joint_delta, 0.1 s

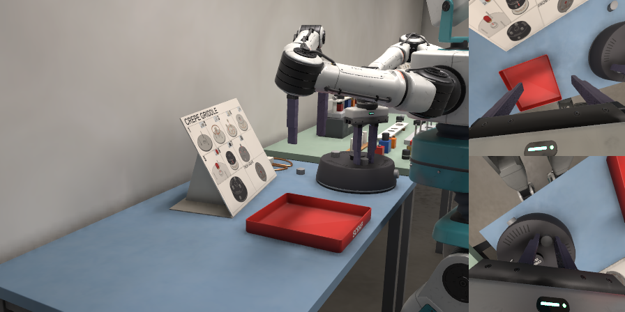R joints 106 23 -106 119 -82 75 121, 338 -52 95, 0 0 -100, 48 88 0, 39. L joints 107 58 -85 121 107 -101 65, 365 234 216, 0 0 -100, 0 -100 0, 128. Torso joints 333. Base. Camera -369 1374 502, 64 -73 -25, -75 -66 0

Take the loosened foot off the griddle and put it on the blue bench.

R502501498501501499559461 B500500500
